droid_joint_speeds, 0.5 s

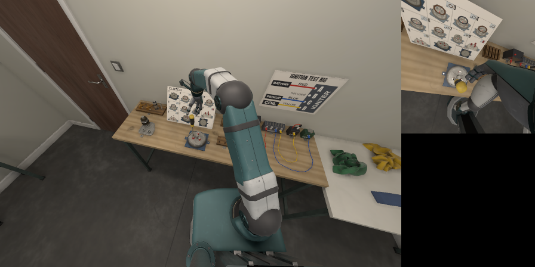R joints -20 44 72 64 61, 606 237 326, -45 40 -80, 60 -53 -60, 67, tips 15 6 124, 24 88 125, 6 87 125. Torso joints 833. Base. Head 1 54. Camera 13 174 925, 59 1 -81, 2 -100 0

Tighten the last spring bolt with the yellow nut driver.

[-0.02, 0.11, -0.23, 0.13, -0.92, 0.30, 0.000, 0.000, 0.000, 0.000, 0.000, 0.000, 0.000, 0.000, 0.000, 0.000, 0.000, 0.000, 0.000, 0.00, 0.00]
